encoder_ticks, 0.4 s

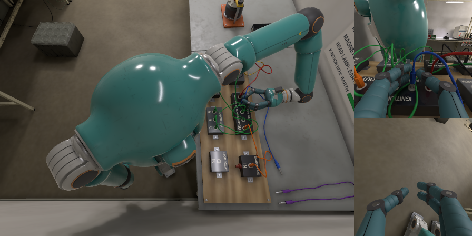R joints 22 -1 124 25 92 42 19, -128 -315 360, -67 7 -74, -38 82 43, 17, tips 0 -18 145, 12 16 146, -12 16 146. L joints 20 96 -59 94 153 -99 -63, 118 390 872, -58 -80 -15, -81 59 -3, 8, tips 0 14 146, 12 -9 148, -12 -13 146. Torso joints 451. Base. Camera 243 -46 1580, -32 18 -93, 59 81 -5
2296,2036,3462,2333,3092,2521,2262,17,0,-18,145,12,16,146,-12,16,146,2271,3145,1379,3123,3789,918,1336,8,0,14,146,12,-9,148,-12,-13,146,451,0,0,2048

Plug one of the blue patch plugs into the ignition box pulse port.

2297,2035,3463,2334,3092,2521,2261,17,0,-17,145,12,16,147,-12,16,147,2271,3134,1378,3113,3784,918,1336,0,0,-23,122,12,18,131,-12,17,131,451,0,0,2048
